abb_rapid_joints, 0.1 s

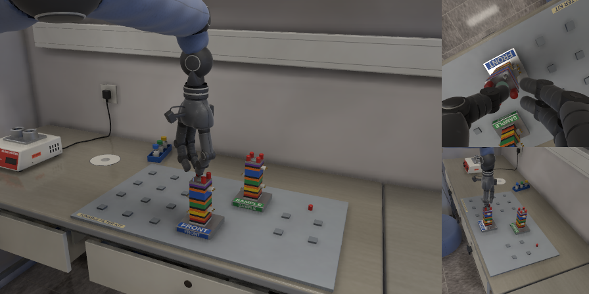R joints 128 72 -131 111 -81 9 43, 626 -560 186, 0 2 -100, 11 99 2, 14, tips 0 -20 176, 15 15 177, -15 18 178. Torso joints 672. Base. Camera 77 -1228 552, 65 68 -34, 73 -68 2
MoveAbsJ [128.3,71.7,-131.4,111.4,-80.7,9.3,42.7], vmax, fine, tool0;
g_MoveTo 14.1;
Set_thumb [0.0,-19.8,176.4];
Set_index [15.2,15.4,177.3];
Set_middle [-15.2,18.1,178.3];
Set_torso [672.2];
Set_base [0.0,0.0,0.0];

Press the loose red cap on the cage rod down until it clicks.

MoveAbsJ [128.2,70.8,-130.8,111.4,-80.9,9.9,43.5], vmax, fine, tool0;
g_MoveTo 17.3;
Set_thumb [0.0,-20.4,176.4];
Set_index [15.2,19.0,178.3];
Set_middle [-15.2,18.9,178.4];
